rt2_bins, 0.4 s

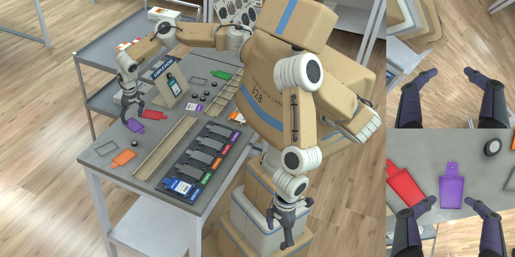R 373 -568 45, 0 0 -100, 97 23 0, 57, tips 0 -37 146, 0 36 146. L 324 332 226, 0 0 -100, 22 98 0, 53, tips 0 35 146, 0 -35 147. Base. Camera 863 758 1204, -39 -64 -66, -85 52 0

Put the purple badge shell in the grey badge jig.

0 128 129 120 128 128 128 140 128 128 128 128 128 128 128 128 128 128 128 128 147 128 128 128 128 128 128 128 128 128
